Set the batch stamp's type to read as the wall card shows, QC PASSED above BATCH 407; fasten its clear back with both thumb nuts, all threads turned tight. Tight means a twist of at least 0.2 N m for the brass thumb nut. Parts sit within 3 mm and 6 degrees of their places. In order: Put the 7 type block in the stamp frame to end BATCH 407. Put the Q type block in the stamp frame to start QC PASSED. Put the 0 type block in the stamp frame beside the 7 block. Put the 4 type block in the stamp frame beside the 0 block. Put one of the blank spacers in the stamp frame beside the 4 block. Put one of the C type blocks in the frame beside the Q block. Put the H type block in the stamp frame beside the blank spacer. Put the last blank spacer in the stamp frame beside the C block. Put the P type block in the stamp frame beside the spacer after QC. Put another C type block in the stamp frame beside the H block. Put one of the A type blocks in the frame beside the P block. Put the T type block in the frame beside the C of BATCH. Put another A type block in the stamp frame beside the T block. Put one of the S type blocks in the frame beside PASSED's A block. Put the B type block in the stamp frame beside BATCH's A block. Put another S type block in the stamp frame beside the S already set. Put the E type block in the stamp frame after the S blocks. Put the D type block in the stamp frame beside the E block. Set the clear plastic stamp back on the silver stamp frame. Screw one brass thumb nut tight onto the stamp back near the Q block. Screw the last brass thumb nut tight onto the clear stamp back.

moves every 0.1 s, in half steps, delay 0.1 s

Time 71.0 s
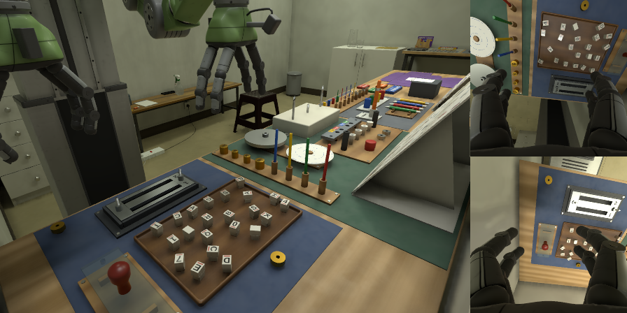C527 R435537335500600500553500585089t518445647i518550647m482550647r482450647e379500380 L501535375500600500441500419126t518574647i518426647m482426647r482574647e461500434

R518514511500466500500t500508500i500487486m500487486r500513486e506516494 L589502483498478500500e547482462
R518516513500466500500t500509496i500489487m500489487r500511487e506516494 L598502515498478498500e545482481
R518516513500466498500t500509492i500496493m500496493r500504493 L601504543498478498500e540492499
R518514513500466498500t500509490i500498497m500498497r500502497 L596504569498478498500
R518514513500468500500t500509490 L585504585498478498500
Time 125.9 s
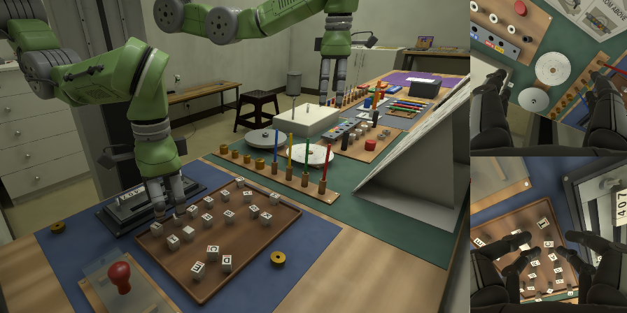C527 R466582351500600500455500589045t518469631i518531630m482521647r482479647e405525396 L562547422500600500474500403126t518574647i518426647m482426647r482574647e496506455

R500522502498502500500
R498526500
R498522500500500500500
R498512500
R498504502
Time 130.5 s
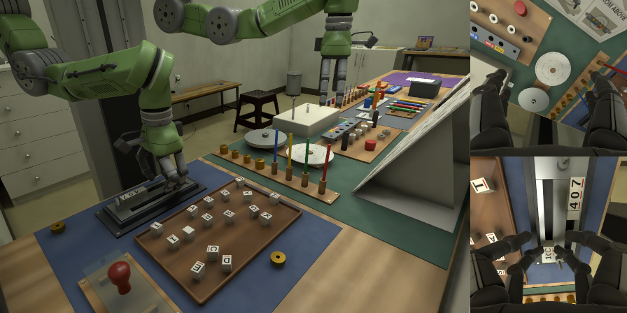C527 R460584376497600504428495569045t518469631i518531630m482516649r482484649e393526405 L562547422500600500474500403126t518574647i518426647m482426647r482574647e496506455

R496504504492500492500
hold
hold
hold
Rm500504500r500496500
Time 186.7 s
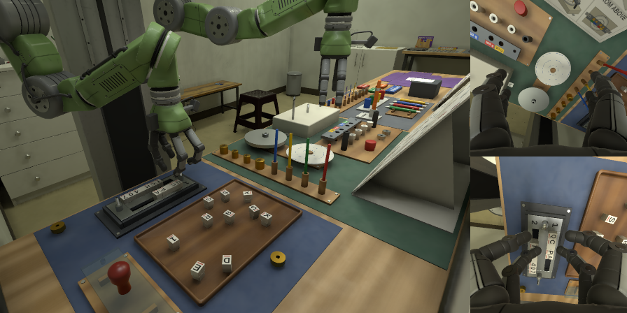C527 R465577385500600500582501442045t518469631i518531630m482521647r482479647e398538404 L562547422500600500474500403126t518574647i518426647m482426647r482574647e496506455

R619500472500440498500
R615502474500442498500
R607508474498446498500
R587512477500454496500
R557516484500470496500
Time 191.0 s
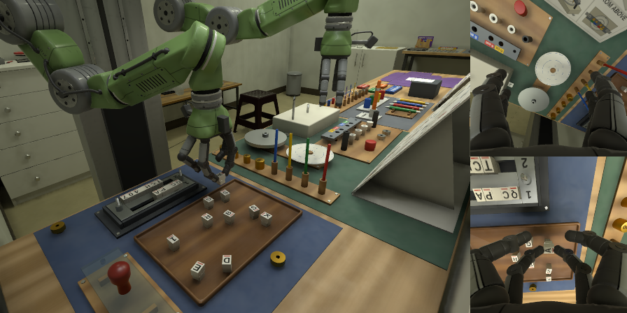C527 R485577379503600503563496577045t518469631i518531630m482516649r482484649e413534399 L562547422500600500474500403126t518574647i518426647m482426647r482574647e496506455

R410502509504386500500
R414500509504386502500
R420500509506390504500
R430500510504398504500
R440502510504410504500
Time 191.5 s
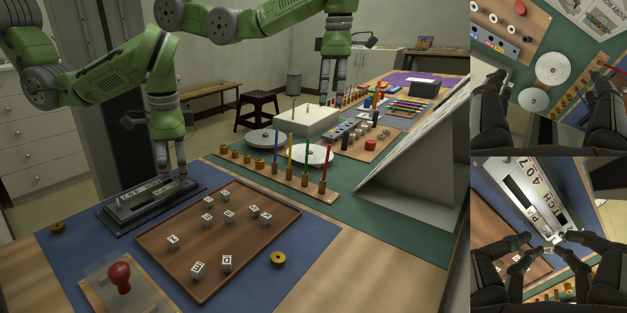C527 R463577381498600507470492595045t518469631i518531630m482516649r482484649e395533404 L562547422500600500474500403126t518574647i518426647m482426647r482574647e496506455

R458504507502436502500
R476506503502462502500
R490510502
R496516502
R498518502
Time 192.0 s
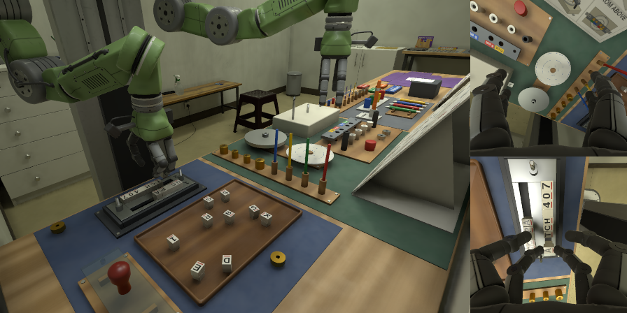C527 R454578382493599507428490569045t518469631i518531630m482516649r482484649e389530407 L562547422500600500474500403126t518574647i518426647m482426647r482574647e496506455

R498514500
R498506500
hold
hold
R496502500500498500500
R494504498498498500500
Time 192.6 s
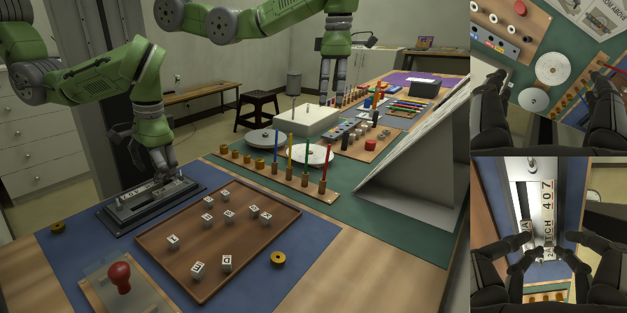C527 R454581382492599507429490569045t518469631i518531630m482516649r482484649e388531407 L562547422500600500474500403126t518574647i518426647m482426647r482574647e496506455

R494504498
R496504498
R498504498
hold
R500502500498500498500
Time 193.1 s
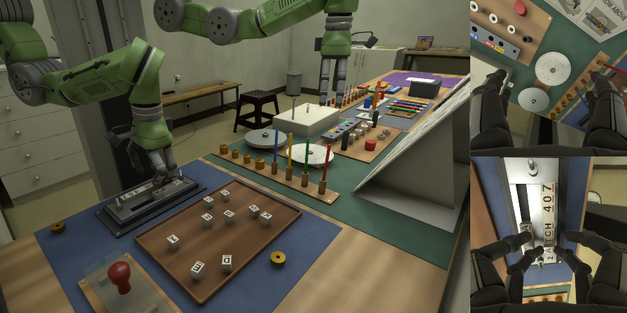C527 R453583382492600506428490569045t518469631i518531630m482516649r482484649e388532408 L562547422500600500474500403126t518574647i518426647m482426647r482574647e496506455

R498504500496500496500
R496506502494500494500
R494508504492500492500
R494506504492500492500
R496504504494500492500
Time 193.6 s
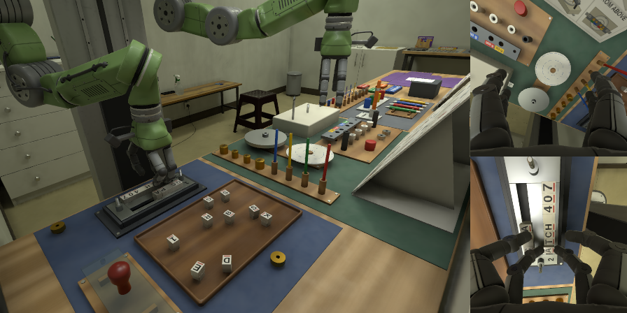C527 R453584382495600503428494569045t518469631i518531630m482516649r482485649e385533409 L562547422500600500474500403126t518574647i518426647m482426647r482574647e496506455

hold
R498500502498500498500
hold
hold
Rm500505500r500495500
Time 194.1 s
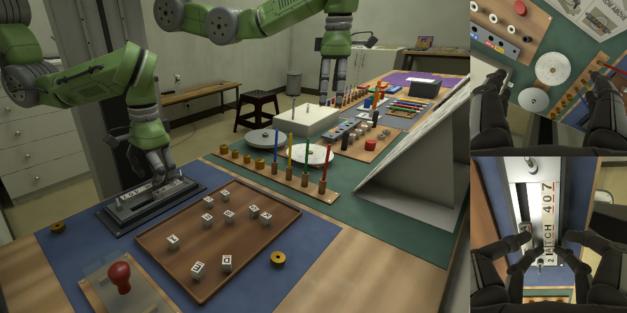C527 R453585382500600499428500569045t518469631i518531630m482516649r482485649e382533410 L562547422500600500474500403126t518574647i518426647m482426647r482574647e496506455

hold
Rm500505500r500495500
Rm500503499r500497499
R498500500m500500499
Rr500497499
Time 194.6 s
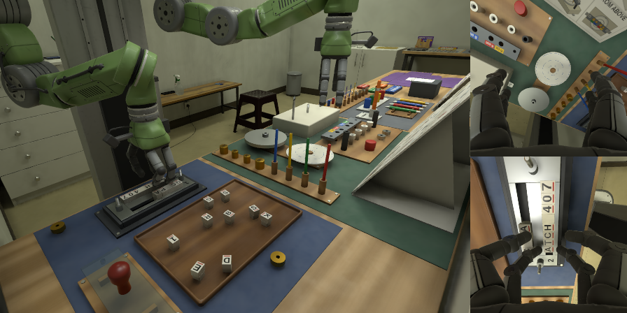C527 R453584382500600499428500569045t518469631i518531630m482521648r482481648e382533410 L562547422500600500474500403126t518574647i518426647m482426647r482574647e496506455

Rm500499500
Rr500498501
Rr500500501
Rr500502501
Rr500503501
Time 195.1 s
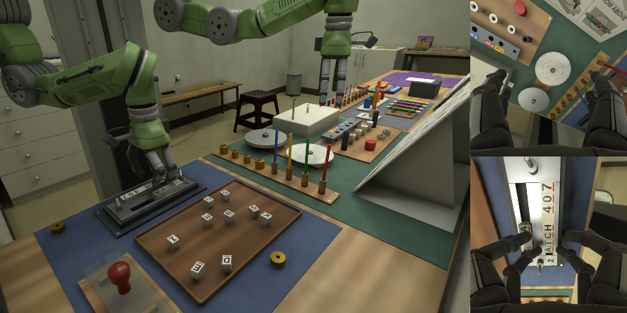C527 R453585382500600499428500569045t518469631i518531630m482520648r482481648e382533410 L562547422500600500474500403126t518574647i518426647m482426647r482574647e496506455

Rr500501501
R498498502r500499500
R498488502m500501499r500497499
R498476500r500497499
R502466498500496500500r500498499
R512462492500492500500
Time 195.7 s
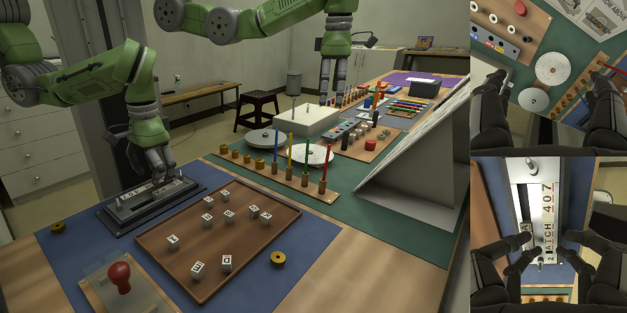C527 R453582382500600499428500569045t518469631i518531630m482520647r482480648e382532410 L562547422500600500474500403126t518574647i518426647m482426647r482574647e496506455

R535472481500476500500
R561484466500460500500
R590492451500442500500
R608496444500430500500
R618498440500422500500
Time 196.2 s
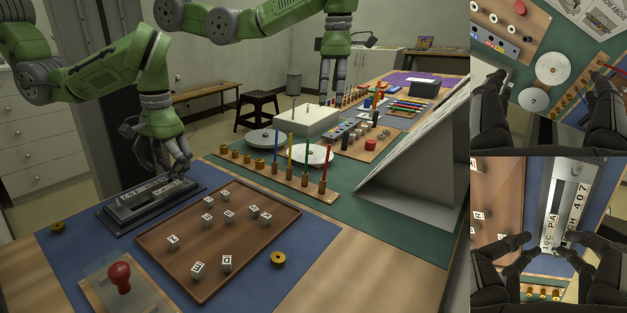C527 R462577377500600500415500552045t518469631i518531630m482521647r482479647e396531404 L562547422500600500474500403126t518574647i518426647m482426647r482574647e496506455

R622498440500420498500
R622498442500420498500
R618502444500422498500
R608506450500428496500
R593512457498438496500
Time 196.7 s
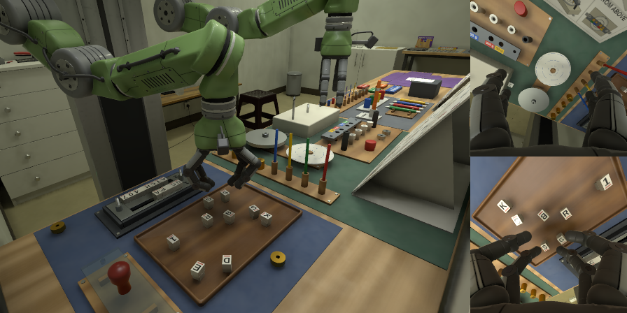C527 R496577360498600500402498480045t518469631i518531630m482521647r482479647e426523391 L562547422500600500474500403126t518574647i518426647m482426647r482574647e496506455

R565516472498456496500
R537516485498474496500
R514514494500488498500
R502508498
hold
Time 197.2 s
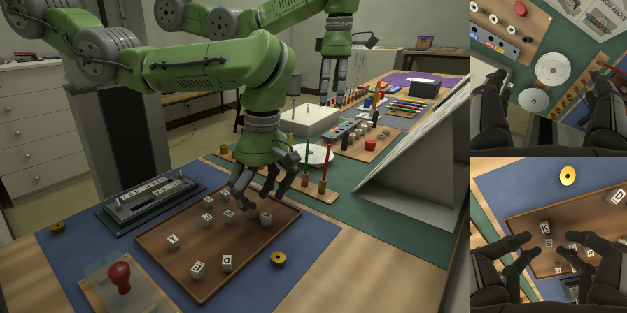C527 R511581353499600500415499447045t518469631i518531630m482521647r482479647e441516384 L562547422500600500474500403126t518574647i518426647m482426647r482574647e496506455

hold
R498500502
hold
hold
hold
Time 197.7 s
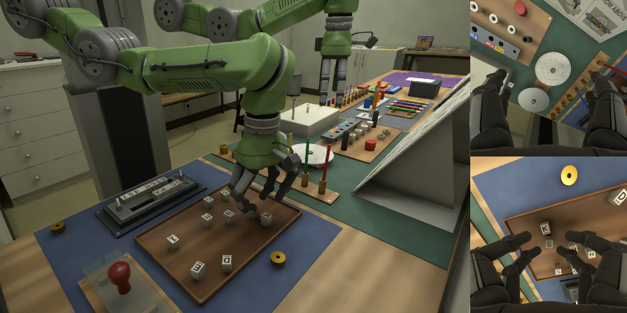C527 R511582353499600500415500447045t518469631i518531630m482521647r482479647e441516384 L562547422500600500474500403126t518574647i518426647m482426647r482574647e496506455

R496510500500502498500
R496520498498504498500
R496524498
R498520500
hold
R496504502
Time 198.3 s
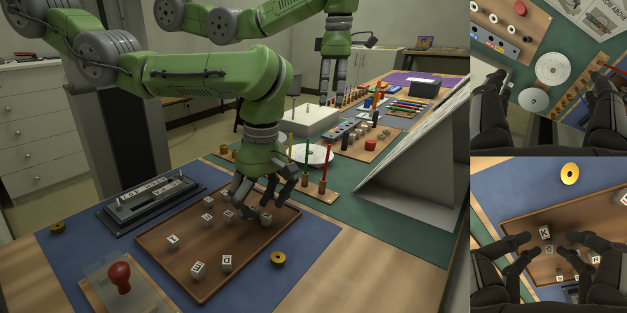C527 R511586353500600499414500449045t518469631i518531630m482521647r482479647e441517384 L562547422500600500474500403126t518574647i518426647m482426647r482574647e496506455

hold
hold
Rm500495500r500505500
Rm500496501r500504501
Rm500496501r500504501
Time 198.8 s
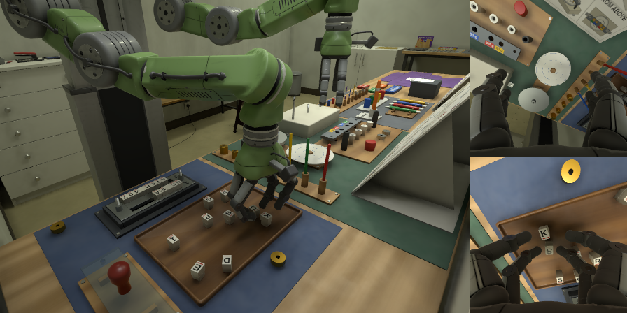C527 R511587353500600499414500449045t518469631i518531630m482520647r482480647e440517385 L562547422500600500474500403126t518574647i518426647m482426647r482574647e496506455

Rm500495500r500505500
Rm500494500r500506500
Rm500494499r500506499
Rm500494499r500507499
Rm500493498r500507498
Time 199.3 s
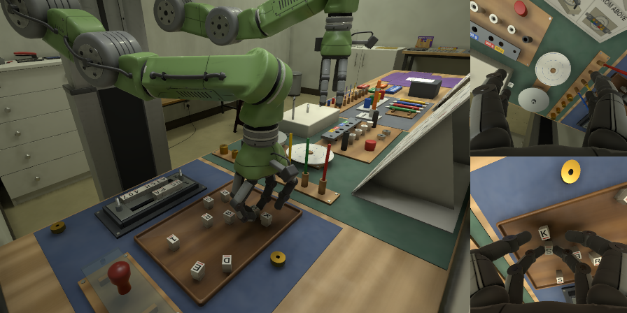C527 R511587353500600499414500449045t518469631i518531630m482513648r482487648e440517385 L562547422500600500474500403126t518574647i518426647m482426647r482574647e496506455

Rm500492498
Rm500491497
hold
Rm500491497
hold
R496496500
R494492502
R490492508
R486496514
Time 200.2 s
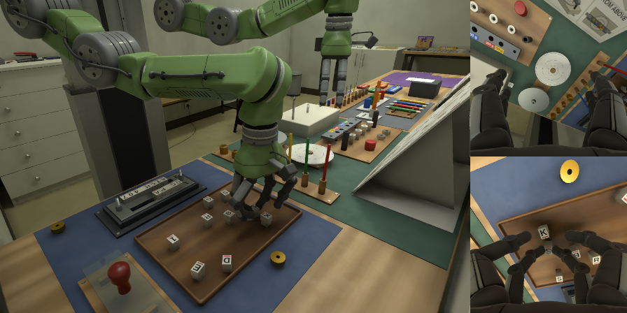C527 R511586353500600499414500449045t518469631i518531630m482512648r482486648e440517385 L562547422500600500474500403126t518574647i518426647m482426647r482574647e496506455

R486500514
R490502508
R494504504
R496504502
hold
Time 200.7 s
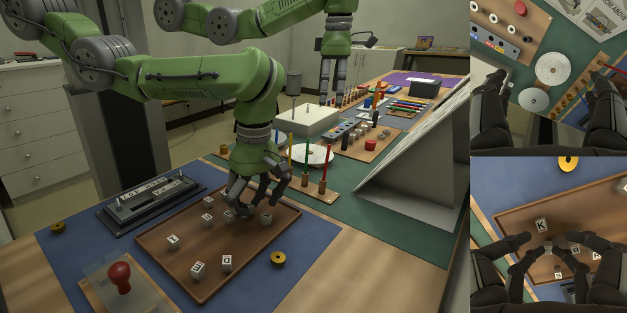C527 R509586356500600499414500449045t518469631i518531630m482512648r482486648e437519386 L562547422500600500474500403126t518574647i518426647m482426647r482574647e496506455

hold
hold
Rm500504499r500495500
Rr500496499
R498500500r500496499
Rm500506500r500496500
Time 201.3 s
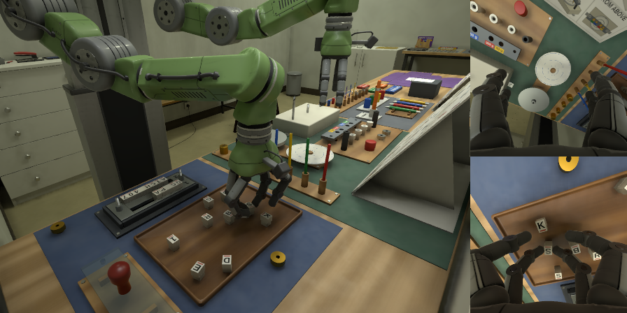C527 R509587356500600499414500449045t518469631i518531630m482514647r482484648e437519386 L562547422500600500474500403126t518574647i518426647m482426647r482574647e496506455

Rr500496500
Rm500504500
Rr500499499
hold
hold
R498488500r500499500
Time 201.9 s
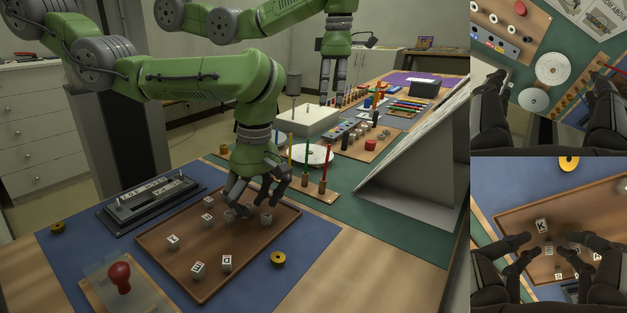C527 R509587356500600499414500449045t518469631i518531630m482520647r482480647e438519386 L562547422500600500474500403126t518574647i518426647m482426647r482574647e496506455

R496478500500502500500
R496472500500508500500
R494474500500518500500
R492484498502544500500
R486494496502570500500
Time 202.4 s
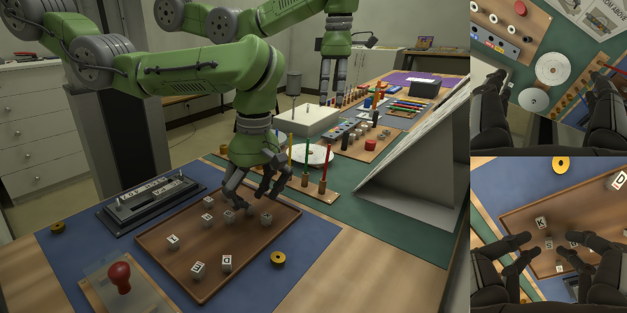C527 R508582356500600499410500457045t518469631i518531630m482521647r482479647e437519386 L562547422500600500474500403126t518574647i518426647m482426647r482574647e496506455

R482498497500594500500
R480498501500610500500
R480498505500618498500
R482500505500616498500
R484500507500604500500
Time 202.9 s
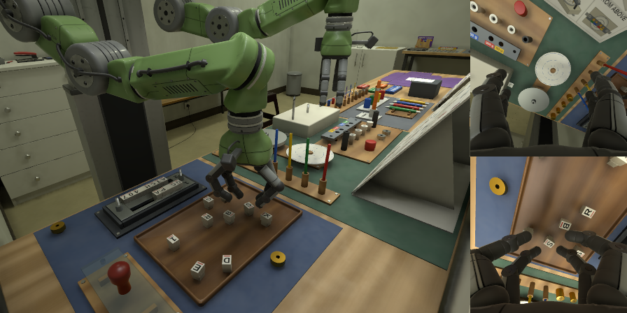C527 R504581356501600500410501544045t518469631i518531630m482521647r482479647e434522387 L562547422500600500474500403126t518574647i518426647m482426647r482574647e496506455

R488498510500588500500
R492498508500560500500
R494500504500534500500
hold
hold
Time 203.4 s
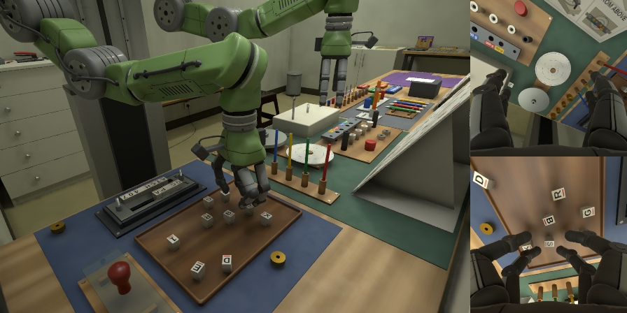C527 R503581357501600499449501586045t518469631i518531630m482521647r482479647e432524388 L562547422500600500474500403126t518574647i518426647m482426647r482574647e496506455

hold
R498510502
R498522502502500502500
R496526502
R498520500
R498512500
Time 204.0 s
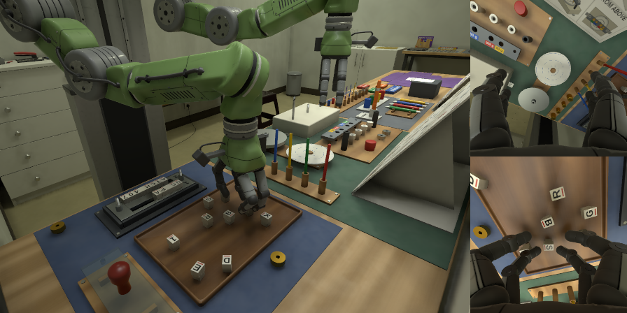C527 R502585357499600500449499586045t518469631i518531630m482521647r482479647e432524388 L562547422500600500474500403126t518574647i518426647m482426647r482574647e496506455

hold
hold
Rm500495500r500505500
Rm500496501r500504501
Rm500496501r500504501
Rm500495500r500504501
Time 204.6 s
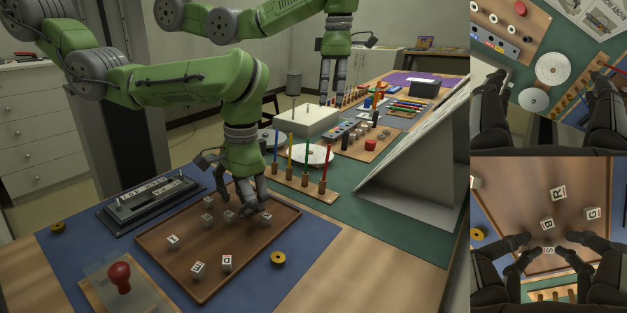C527 R502587357499600500449499586045t518469631i518531630m482518647r482482647e432525388 L562547422500600500474500403126t518574647i518426647m482426647r482574647e496506455

Rm500494499r500505500
Rm500493499r500506499
Rr500507498
hold
R496500500
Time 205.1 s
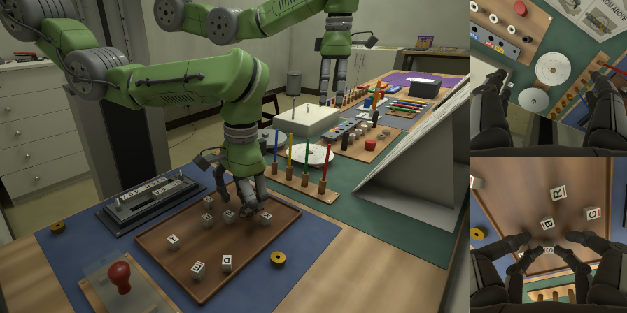C527 R502587357500600500449499586045t518469631i518531630m482515649r482484649e432525388 L562547422500600500474500403126t518574647i518426647m482426647r482574647e496506455

Rm500493498
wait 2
R498486500
R498472502
R494458502498506498500
R486454506498516498500
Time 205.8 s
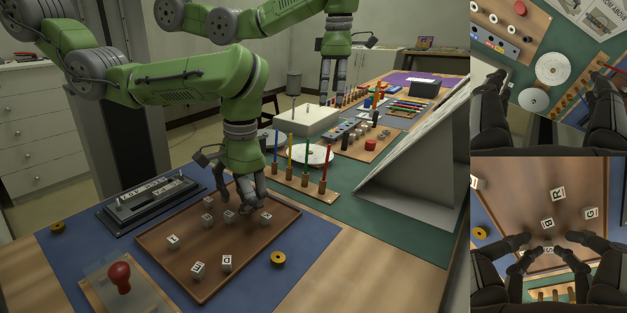C527 R502585357500600500449499586045t518469631i518531630m482515649r482484648e432524388 L562547422500600500474500403126t518574647i518426647m482426647r482574647e496506455

R468464511498542500500
R449480518498570500500
R435494524498594500500
R427498530498608500500
R427500530496614502500
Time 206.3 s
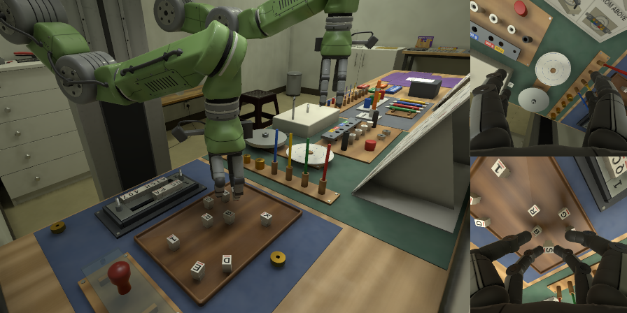C527 R493577361500600498492502600045t518469631i518531630m482515649r482484648e423528392 L562547422500600500474500403126t518574647i518426647m482426647r482574647e496506455

R429500530496616502500
R435500528498618504500
R437502526498618504500
R439502522498618504500
R439502518500616504500
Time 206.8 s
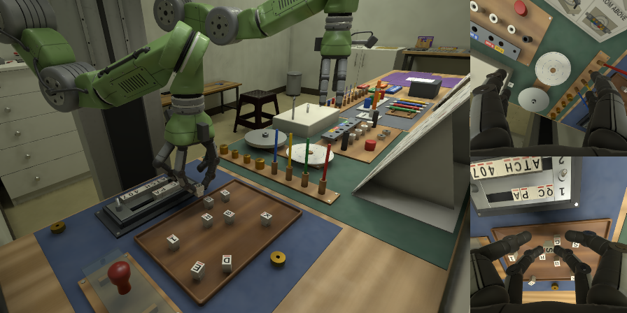C527 R476577368496600497581505558045t518469631i518531630m482515649r482484648e409533399 L562547422500600500474500403126t518574647i518426647m482426647r482574647e496506455

R441500514502616504500
R442500510502616506500
R446500506502610506500
R450500504502596504500
R462502501500570502500
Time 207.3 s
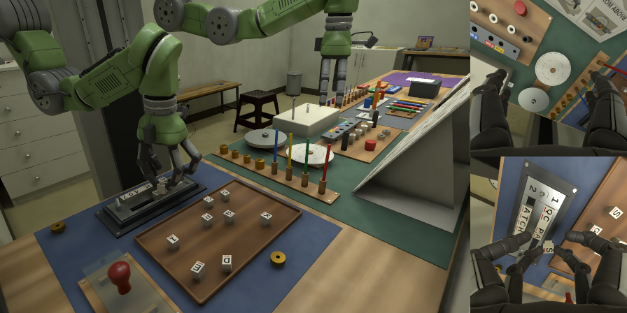C527 R461577372492600504592509461045t518469631i518531630m482515649r482484648e400536402 L562547422500600500474500403126t518574647i518426647m482426647r482574647e496506455

R476506501500544502500
R488512502500520502500
R496516500
R498516500
R500512500
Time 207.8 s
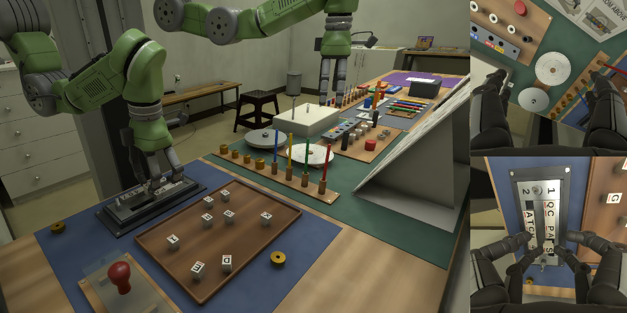C527 R456579372492599507571510431045t518469631i518531630m482515649r482484648e396537404 L562547422500600500474500403126t518574647i518426647m482426647r482574647e496506455

R498508502
hold
hold
hold
R500502502
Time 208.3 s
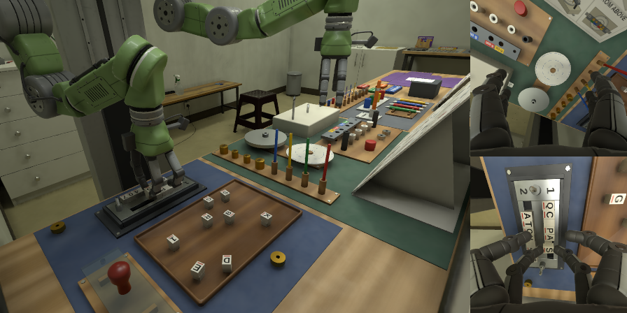C527 R456581372492599507572510431045t518469631i518531630m482515649r482484648e396538404 L562547422500600500474500403126t518574647i518426647m482426647r482574647e496506455

R504504502500502498500
R504504502
R500504502
R500504502
R500504500
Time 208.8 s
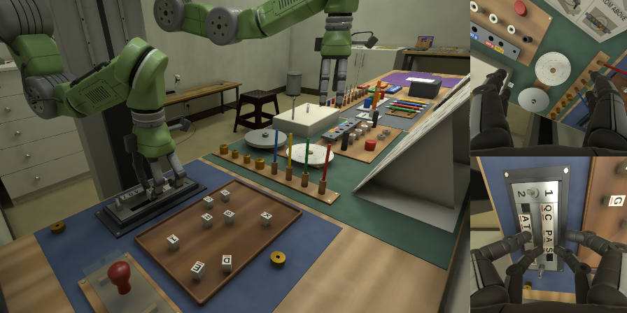C527 R457582372493600507571510430045t518469631i518531630m482515649r482484648e396538404 L562547422500600500474500403126t518574647i518426647m482426647r482574647e496506455

R500502500498500498500
R498502500496500496500
R496506502494500494500
R494508504492500492500
R494508506492500492500
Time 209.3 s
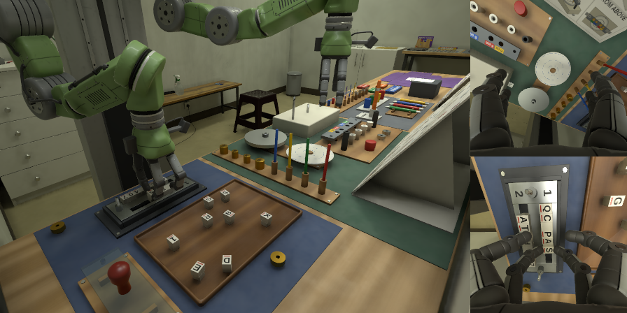C527 R457583372496600505571507430045t518469631i518531630m482515649r482484648e394539405 L562547422500600500474500403126t518574647i518426647m482426647r482574647e496506455

R496504504494500492500
hold
R498500502498500498500
hold
hold
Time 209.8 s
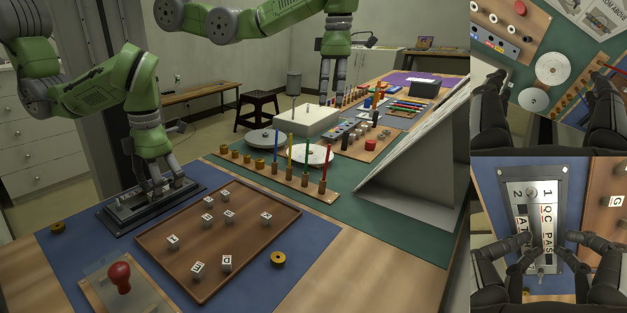C527 R457585373501600500571500430045t518469631i518531630m482515649r482484648e390540407 L562547422500600500474500403126t518574647i518426647m482426647r482574647e496506455

hold
Rm500505500r500495500
hold
hold
Rm500503499r500497499
Rm500501499r500498499
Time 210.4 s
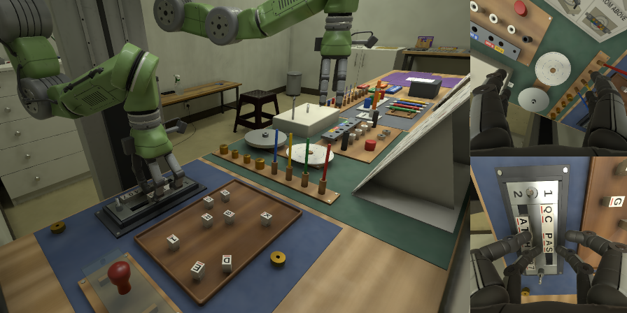C527 R457585373501600500571500430045t518469631i518531630m482519649r482480648e390540407 L562547422500600500474500403126t518574647i518426647m482426647r482574647e496506455

hold
Rm500499500
Rr500499501
Rr500501501
Rr500503501
